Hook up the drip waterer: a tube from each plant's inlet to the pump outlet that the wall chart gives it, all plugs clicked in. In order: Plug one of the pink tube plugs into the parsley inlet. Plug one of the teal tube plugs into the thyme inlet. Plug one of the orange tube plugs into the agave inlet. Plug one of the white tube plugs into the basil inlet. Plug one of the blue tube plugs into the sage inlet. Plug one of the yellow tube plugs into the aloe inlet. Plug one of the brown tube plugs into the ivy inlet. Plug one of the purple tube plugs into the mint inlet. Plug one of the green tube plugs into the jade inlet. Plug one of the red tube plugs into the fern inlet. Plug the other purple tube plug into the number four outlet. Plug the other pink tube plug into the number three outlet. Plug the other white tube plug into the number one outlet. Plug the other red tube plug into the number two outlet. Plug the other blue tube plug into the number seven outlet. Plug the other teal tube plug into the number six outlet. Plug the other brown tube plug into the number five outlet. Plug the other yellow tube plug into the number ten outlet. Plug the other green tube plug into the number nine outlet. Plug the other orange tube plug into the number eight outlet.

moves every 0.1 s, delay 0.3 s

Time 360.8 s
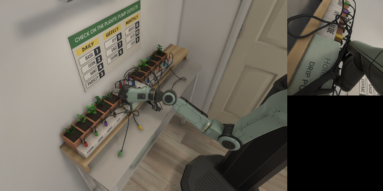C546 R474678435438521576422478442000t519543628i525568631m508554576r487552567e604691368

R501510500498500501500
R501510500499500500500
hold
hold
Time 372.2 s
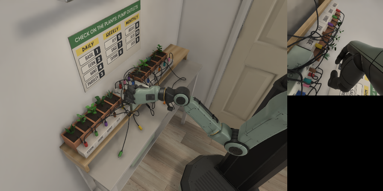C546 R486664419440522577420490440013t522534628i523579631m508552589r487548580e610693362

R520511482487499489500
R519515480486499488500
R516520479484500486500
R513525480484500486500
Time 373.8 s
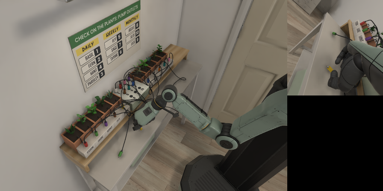C546 R499715399483596523419500442013t522534628i523579631m508552589r487548580e601690369

hold
R500500500
hold
R498502500500501500500
R497504501500502500500
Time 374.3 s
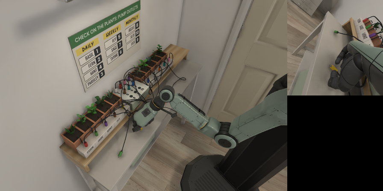C546 R499717400485597521419500441013t522534628i523579631m508552589r487548580e600689370

R495506502500503500500
R495508501500503500500i500498500
R496508501500503500500t500504500i501495500
R498507501i501495500
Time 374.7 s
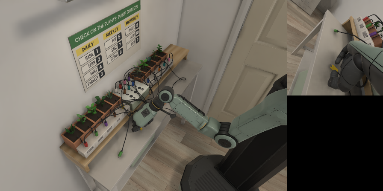C546 R498719400486597521418500443013t522534628i523579631m508552589r487548580e600689370

R499504500t500504500i501495500
Ri500495500
R501502500t500502500i500495500
Rt500502500i500495500
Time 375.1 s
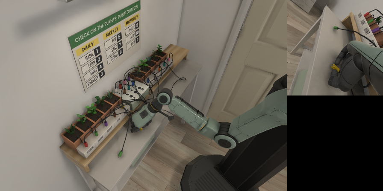C546 R496722400486597522416500446007t522537629i524574630m508552589r487548580e600689369

Rt500502500i501496500
Rt500502499i500498499
Rm500500498r500500498
Rt500504499i500496499m500500497r500500497
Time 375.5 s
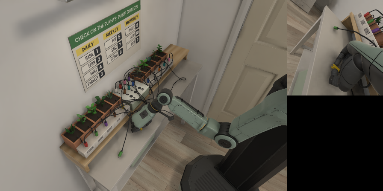C546 R496722400486597522416500446002t522539629i524569630m508552589r487548580e600689369

R502501499t500504499
R503500497m500500498
R505500493r500500499
R507500489
R509499484
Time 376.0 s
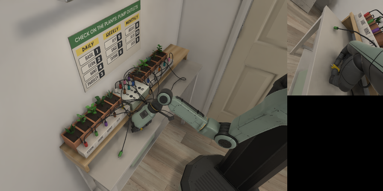C546 R497722400486597522416500446001t522540629i524568630m508552587r487548577e600689369

R511499482t501503499i501498499
R510500484t500501500i500499500
R507501488t500499500i500501500
R504501493
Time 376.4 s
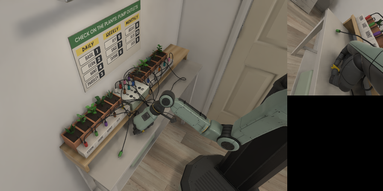C546 R500721396486597522416500446001t522540629i524568631m508552586r487548576e603691367

R502502497t500499500i500501500
Rt500498500i500502500
R499500500499500500500t500496500i499504500
R499496501497500498500t500492501i498510500m500500501r500500501
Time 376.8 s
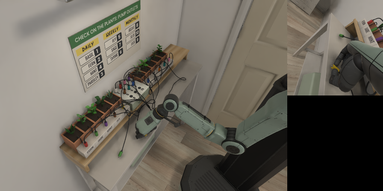C546 R503721390486597522416500446002t522539629i524569631m508552586r487548576e607692364

R499492501494500496500t500494501i498511500m500500502r500500502
R499492503489500493500t500498500i499506500m500500503r500500503
R499493505485500490500t501502499i500501500
R498496506482500488500
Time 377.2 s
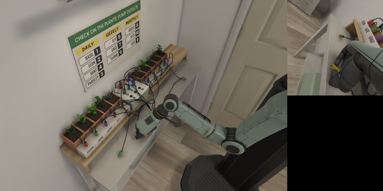C546 R503721390487597520416500446009t522535629i524573631m508552586r487548576e606692364

R498498507481500488500m499500501r500500501
R499499506485500491500
R499499504490500494500
R500500501495500497500
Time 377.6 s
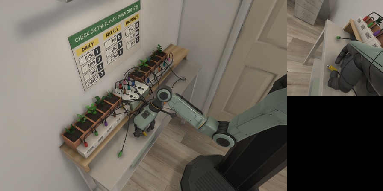C546 R503718391501600499416500446013t522534629i523579631m508552589r487548579e596688372

hold
hold
hold
R500501500
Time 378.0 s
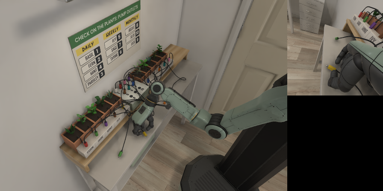C546 R503718392511598482416500446012t522534628i523579631m508552589r487548580e590684378

R499503500
R499506499
R499508499t500501500i500498500
R499508500t500504500i501495500
R500506500
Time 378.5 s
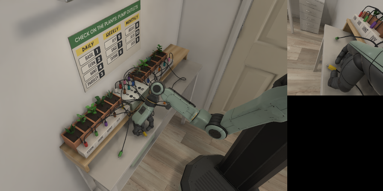C546 R503719392511598482416500446012t522534628i523579631m508552589r487548580e590684378

R500504500t500503500i501495500
Rt500502500i500495500
Ri500495500
Rt500502500i500495500
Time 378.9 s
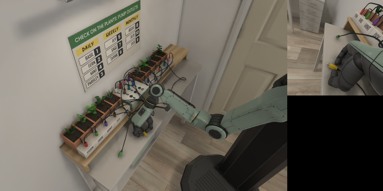C546 R502722392511598482416500446008t522537629i524575631m508552589r487548580e590684378

Rt500502500i501495500
Rt500502499i501497498
Rt501508496i502492495m500500497r500500497
Rt500505497i500495496m501500496r500500496
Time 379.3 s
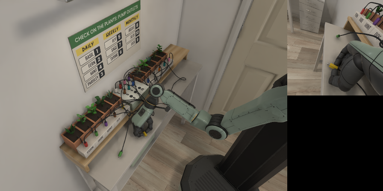C546 R502722392511598482416500446003t523539629i524570631m508552589r487548580e590684378

R500499500t500503499i500497499
R500497500m500500498
R500494500
R500492500t501504499i501496499
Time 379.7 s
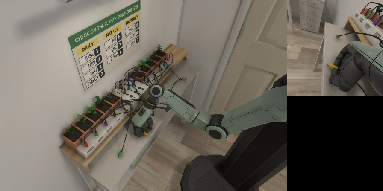C546 R502722392511598483416500446001t522540628i525568630m508552587r487548577e590684378

R500493500
R500496500
R500498500t500504498i500496498
Rt500505498i500495498
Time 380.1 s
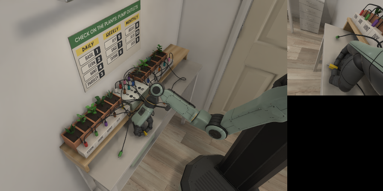C546 R502720392511598483416500446001t522540628i525568631m508552585r487548576e590684378

Rm500500499r500501498
Rt501506498i501494497m500500497r500501497
R500499500t501507497i501493496m500500497r500501497
R500492500502500501500t501508497m500500497r500501497
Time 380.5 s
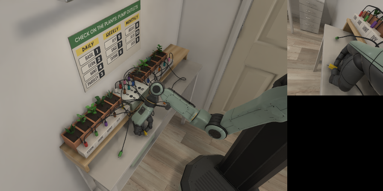C546 R502719392511598482416500446000t522541628i524567631m508552585r487548576e590684378

R500483500505500503500i502492496m500500497r500501497
R501469500508500505500
R501457501512500508500t501509496i502491495m500501497r500501498
R499449504516501510500t501510495i501490494
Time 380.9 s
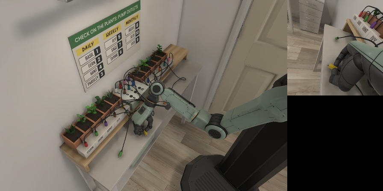C546 R502718392510598484416500446000t523541629i524567631m508552582r487550572e590684378

R499445506518501512500m500501499
R497445510519500513500t501511495i502489494m500500501
R496447514520500513500r500499501
R496450518520500513500t501512494i502488493
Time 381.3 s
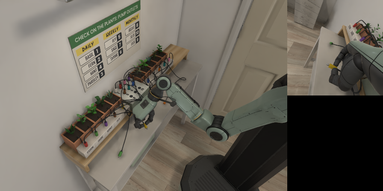C546 R502700393498600502415499447000t523541629i525567631m508553578r487551569e591685376

R496455521520501513500t501513494m500500501
R495461525520501512500i503487492
R494466529520500512500t502514493
R495473533520500513500
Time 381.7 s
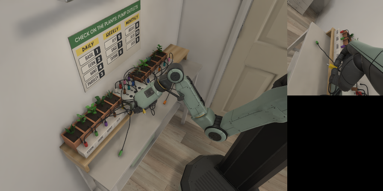C546 R500676401478593531416498447000t523541629i524567631m508553579r487550570e588684375

R496480536519501513500t501514492i500485491m500500499
R498489538519501513500
R500498538519500512500t502516491i500485490r500501499
R502510535518500512500
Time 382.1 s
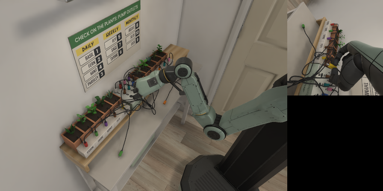C546 R497660415462574556416497446000t523542629i528567631m508553579r487550570e588683376

R504520531518501512500t503517491i503483489m500500499
R505528523517501512500
R504532515515500511500
R503528508512500508500t503518490i504482489m500501499r500500499
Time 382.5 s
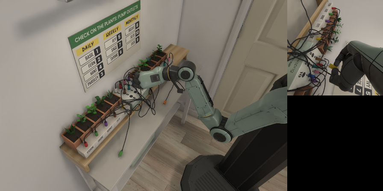C546 R496657432451548573416497446000t522542629i525567631m508553579r487551569e598688375

R503520504508501505500t503519489i504482488
R502511502504501503500
Rt502516491i503485490m500500498r499501499
Rt502511494i502489493r499501498
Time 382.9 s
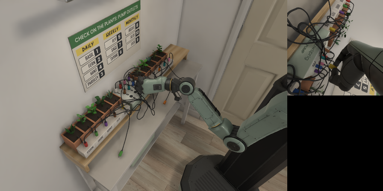C546 R497668440446523581416496446000t523542629i524567631m508554577r487551569e613693366

R500501499t501509496i501491495
hold
R500503501
R499506502
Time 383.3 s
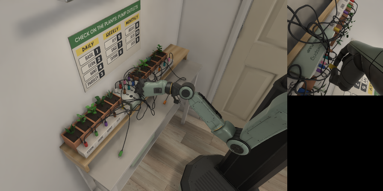C546 R497671441447518582416495446000t523542629i526567631m508554575r486552567e615693364

R498508503501500501500
R497509504
R496506506
R495502508
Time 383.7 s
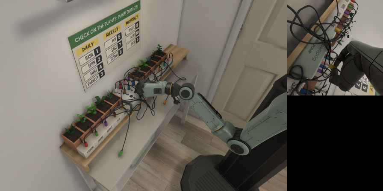C546 R497672441447519582416495446000t523542629i524567632m508554575r486552566e615693364

R495501508
R496501506
Ri502490494r500500501
hold
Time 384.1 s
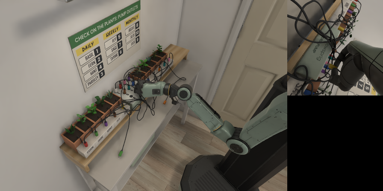C546 R495674444446517583416495446000t523542629i524567632m508554575r486552566e614693365

hold
hold
hold
R501501499
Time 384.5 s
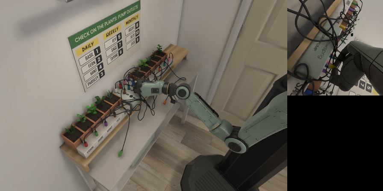C546 R494675445446517583416495446000t523542629i524567632m508554575r486552567e613693366

R501504499499500501500
R500506500
R500506500
R500505500
R500505500t501511495i502489494
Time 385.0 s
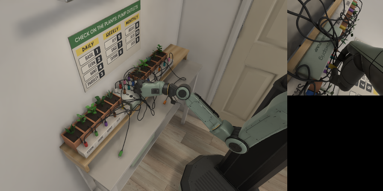C546 R495676445446518582416494446000t523542629i524567632m508554575r486552567e614693366

R500505500t502513494i503487493m500500501
Rt502515492i503485491
Rt503516492i503483490
Rt503518490i501481488
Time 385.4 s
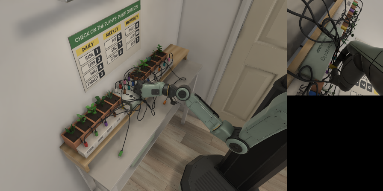C546 R495677445446517582416494446000t522542629i524567632m508554575r486552567e614693365

Rt504520489i503480487
hold
Ri504479486
hold
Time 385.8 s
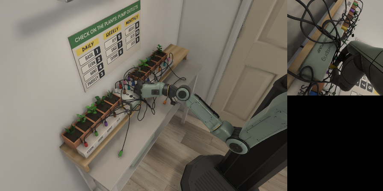C546 R495677445446517582416494446000t521542629i525567632m508554576r486552567e614693365

hold
hold
hold
R499503500501500499500
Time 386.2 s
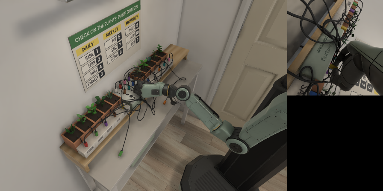C546 R495677445446517582416494446000t521542629i525567632m508554576r486552567e614693365

R499504499502500498500
R499504499502500497500
R499505499502499497500
R499507499
R499508500500500499500
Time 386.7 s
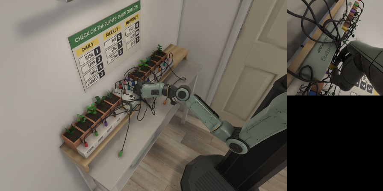C546 R495677445447517583416496446000t521542629i525567632m508554576r486552567e614693365

R499509500
R499510500500500499500
R500510500
R500510500
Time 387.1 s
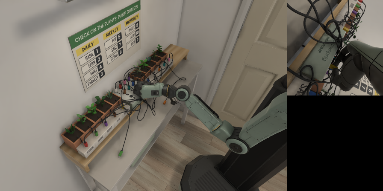C546 R494678445446516583416498446000t521543629i525567632m508554576r486552567e614693365

hold
hold
hold
hold
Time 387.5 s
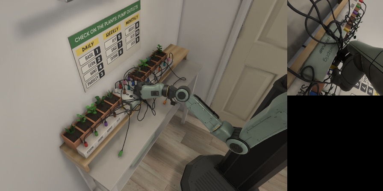C546 R494679445447516583416499446000t520543629i525567632m508554576r486552567e614693365

R499503500
R499501500
R500498500
R500496500
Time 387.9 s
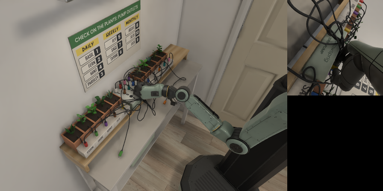C546 R494679445447516583416499446000t520543629i525567632m508554576r486552567e614693365

R500496500t504519490i503481487m500500499
Rt503516492i503483490
Rt503518490i503482488
Rt504520489i504480487
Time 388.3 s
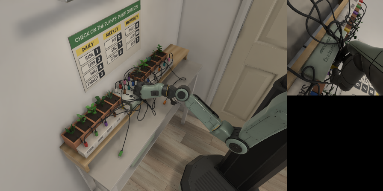C546 R494679445447517583416499446000t521542629i525567632m508554576r486552567e614693365

Rt504521488i505479486
hold
R500500500
R500504500
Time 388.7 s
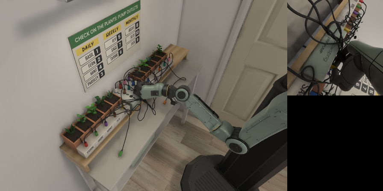C546 R494679445447517583416499446000t522542629i525566632m508554575r486552567e614693365

R500507500
R500509500t503519489i504481487
R500507500t503517491i503484489m500500502r500499501
R500504500t503508495i502494494m500499507r501498505
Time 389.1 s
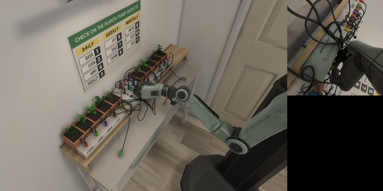C546 R494679445446516583416499446000t521542629i524566632m508554575r486552567e614693365

R500503500t502499499i499504498m500500509r501498508
R500502500t501496500i497507499m500498510r501497511
R500502499i498507499m500499508
R500501498t501496500i499506499m500499504r500499504
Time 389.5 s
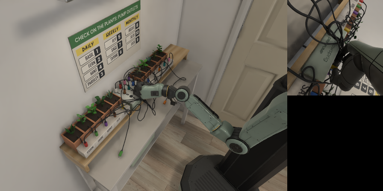C546 R494679445447516583416499446000t521542629i526567632m508553580r486550571e614693365

R503500495t500499500i499504500m500501502
R506498491
R508496488t500497500i499505500
R509494486t500496500i499506500
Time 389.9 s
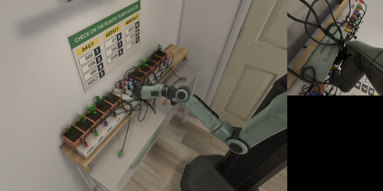C546 R494679444447516583416499446006t522538629i524575630m508552589r487548580e614693365

R507496489i499503500
Ri500499500
hold
R500500500i500498500
